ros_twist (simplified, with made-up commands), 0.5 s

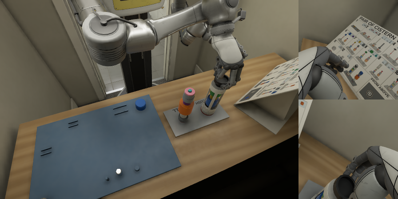R 557 164 208, 0 -1 -100, 100 -8 0, 43, tips 14 20 134, 26 80 136, 6 78 136, -11 47 60. L 400 361 133, 89 -6 -46, -7 -100 0, 104, tips 9 10 133, 25 -112 135, 6 -113 135, -11 -113 131. Base. Camera 845 -191 600, -59 18 -79, 33 94 -3

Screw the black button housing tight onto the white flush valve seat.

right_twist: {linear: {x: -0.001, y: 0.001, z: 0.000}, angular: {x: 0.00, y: 0.00, z: 0.00}}
right_gripper: {position: 0.046}
right_thumb: {thumb_x: 0.000, thumb_y: -0.027, thumb_z: 0.004}
right_index: {index_x: 0.000, index_y: 0.024, index_z: 0.002}
right_middle: {middle_x: 0.000, middle_y: 0.024, middle_z: 0.007}
right_ring: {ring_x: 0.000, ring_y: 0.000, ring_z: 0.000}
left_twist: {linear: {x: 0.000, y: 0.001, z: 0.000}, angular: {x: 0.00, y: 0.00, z: 0.00}}
left_gripper: {position: 0.104}
left_thumb: {thumb_x: 0.000, thumb_y: 0.000, thumb_z: 0.000}
left_index: {index_x: 0.000, index_y: 0.000, index_z: 0.000}
left_middle: {middle_x: 0.000, middle_y: 0.000, middle_z: 0.000}
left_ring: {ring_x: 0.000, ring_y: 0.000, ring_z: 0.000}
cmd_vel: {linear: {x: 0.000, y: 0.000}, angular: {z: 0.000}}
